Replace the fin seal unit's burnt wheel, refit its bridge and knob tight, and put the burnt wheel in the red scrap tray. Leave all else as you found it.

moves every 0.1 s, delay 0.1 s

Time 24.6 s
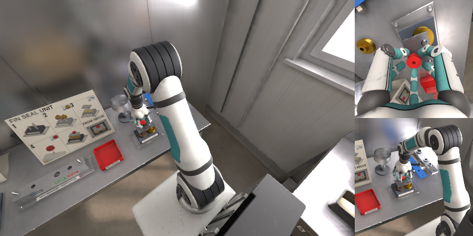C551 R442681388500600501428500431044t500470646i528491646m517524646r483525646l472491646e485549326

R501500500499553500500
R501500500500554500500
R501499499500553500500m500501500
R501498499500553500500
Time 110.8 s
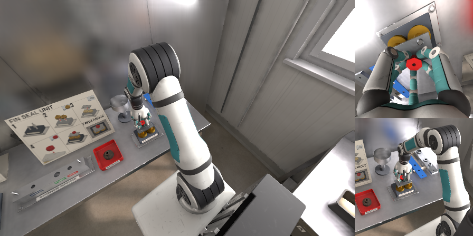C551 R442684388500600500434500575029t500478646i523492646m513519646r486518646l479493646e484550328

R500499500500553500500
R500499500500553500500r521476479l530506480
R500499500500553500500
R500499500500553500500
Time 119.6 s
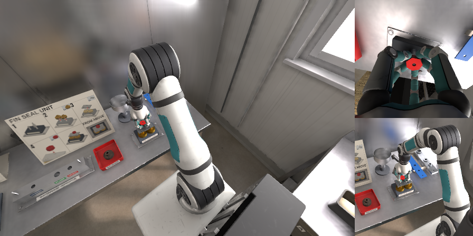C551 R442684388500600500600500495029t500478645i522491645m518515645r489519644l478498645e484550328

Rt501512494i484509490m481493491r506487493l521493490
Rt500501500i498501500m498499500r501499500l502500500
Rt500499500i500499500m501500500r500501500l500501500
Ri501500500m500501500l500499500
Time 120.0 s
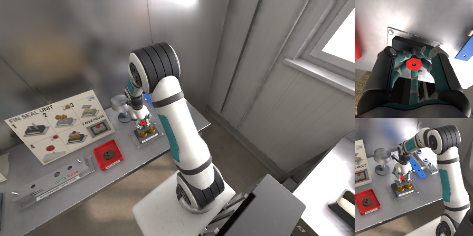C551 R442684388500600500600500495030t500477645i522491645m518515645r488519644l477498645e484550328

Rt500500499r500500499l500498499
Rt500499499i501500499m499502499r499500499
Rt500497500i503499500m501504500r498502500l498497500
Rt500497500r498502500l498497500
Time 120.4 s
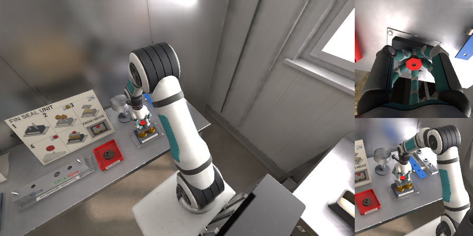C551 R442684388500600500600500493035t500475645i524490646m519516645r487522644l475499645e484550328

Rl498497500
Rt500500499i501500500r500499500
R501496500t500498500i503500500m502505500r498501500l496497500
R501489500t500493501i507499500m503511501r495505501l493495501
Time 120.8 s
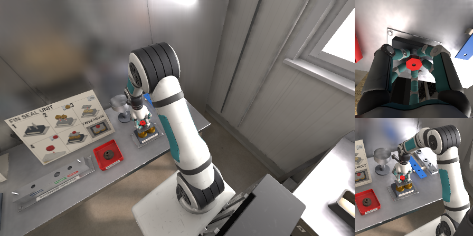C551 R442684388500600500600500492039t500472645i526489646m520519645r486523644l473496645e484550328

R501479499t500488502i511498501m504513502r492509502l490493502
R501469499t500487502i513497501m505512502r490511502l488493502
R503461500t500487501i513497501m506511501r491511502l488494501
R508456502t500488500i512497500m506510500r491511500l488495500
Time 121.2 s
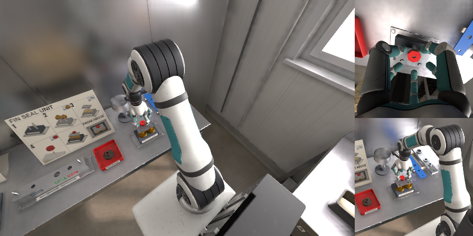C551 R442674388500600500600500492064t500460647i538487647m525532647r477532646l462489647e487547324

R516456504t500488500i512496500m506510500r492511500l488496500
R526462506t500488500i512496500m506510500r492510500l488496500
R536471509t500488500i512496500m507510500r493510500l488496500
R542479511t500490500i510497500m506509500r494508500l490496500
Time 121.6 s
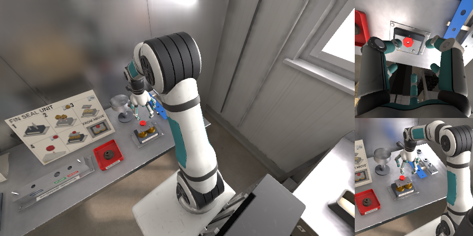C551 R448658390500600500600500492090t500447647i550484647m531542647r469543647l450484647e494541317

R542485511
R538490509l497499500
R530493507
R521494504
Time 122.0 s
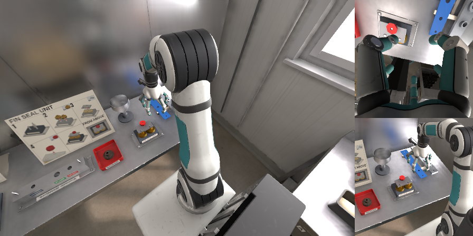C551 R467651395499600500600501492109t500437647i559481647m537551647r463550647l441481647e501538314

R513496502
hold
R502499500
hold
